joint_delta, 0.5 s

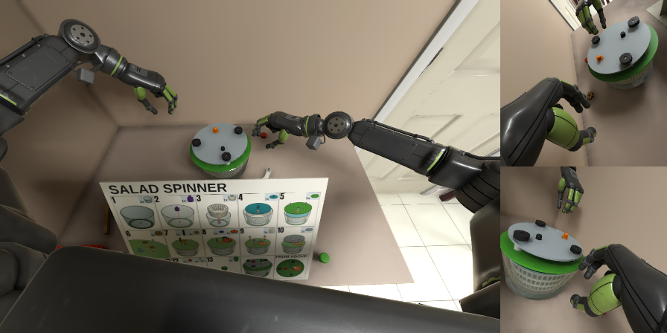R joints 71 37 -87 95 110 -23 -23, 495 28 117, -3 51 -86, 49 76 43, 39, tips 15 22 125, 24 81 125, 6 71 125, -10 40 66, -21 39 60. L joints 83 63 -76 74 117 -76 -61, 518 356 178, 1 0 -100, -36 93 -1, 32, tips 15 -23 124, 24 -70 125, 6 -71 125, -10 -40 66, -22 -39 59. Torso joints 403. Base. Head 9 56. Camera 94 12 559, 55 8 -83, 15 -99 0

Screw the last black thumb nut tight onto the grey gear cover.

R655417440384465390611496t500500500i500491500m500500500r500500500l501500500 L498499499499500502498501t500500500i500500500m500501500l501500499 T501 B500500500
